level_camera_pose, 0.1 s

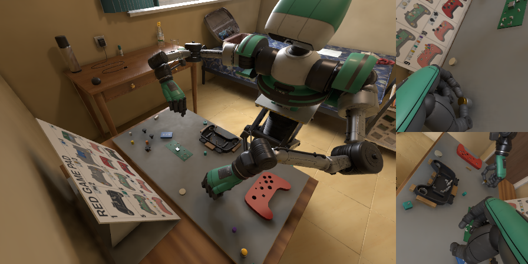R -88 448 634, 0 100 0, 60 0 -80, 16, tips 15 25 125, 15 68 125, 6 44 75, -9 40 66, -22 39 59. L 54 538 308, 0 100 0, 100 0 4, 5, tips 18 -31 106, 18 -59 108, 6 -44 72, -10 -40 64, -21 -39 58. Base. Camera 564, -1 67 74, 100 2 0
R478612408500600500560500420016t500500500i500500500m500500500r500500500l500500500 L513635327500600500600500504005t500500500i500500500m500500500r500500500l500500500 B500500500

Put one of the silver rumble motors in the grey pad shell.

Rm501500500r500500501 L513633327500600500600500504000t500497499i501505498m500500497r500500497l501500498
